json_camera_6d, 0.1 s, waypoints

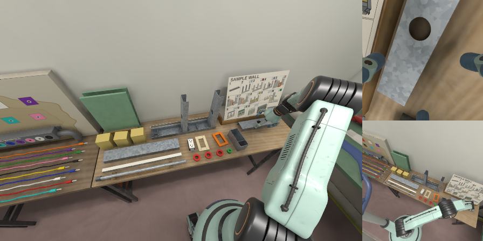R 537 15 862, -9 43 90, 9 90 -42, 96, tips 0 -56 147, 48 28 146, -49 28 146. Base. Head -12 50. Camera 759, 0 -64 -77
{"arm": {"position": [0.537, 0.015, 0.862], "rotation": [0.991, -0.046, 0.124, 0.094, 0.902, -0.421], "gripper": 0.096, "thumb": [0.000, -0.056, 0.147], "index": [0.048, 0.028, 0.146], "middle": [-0.049, 0.028, 0.146]}, "base": [0.000, 0.000, 0.000], "head": [-0.208, 0.874]}

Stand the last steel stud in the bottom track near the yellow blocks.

{"arm": {"position": [0.576, 0.001, 0.895], "rotation": [0.976, -0.111, 0.189, 0.192, 0.849, -0.492], "gripper": 0.096, "thumb": [0.000, -0.056, 0.147], "index": [0.048, 0.028, 0.146], "middle": [-0.048, 0.028, 0.146]}, "base": [0.000, 0.000, 0.000], "head": [-0.198, 0.875]}
